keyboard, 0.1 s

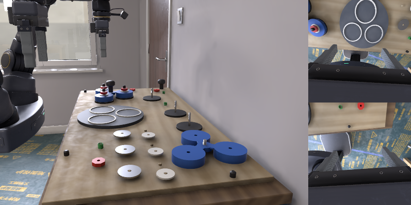R -273 62 599, 0 100 0, 19 0 -98, 110. L -200 80 1019, 0 100 0, 19 0 -98, 110. Base. Camera 358, 0 27 96, 100 0 0

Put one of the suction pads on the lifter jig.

L> d5 f5 w7
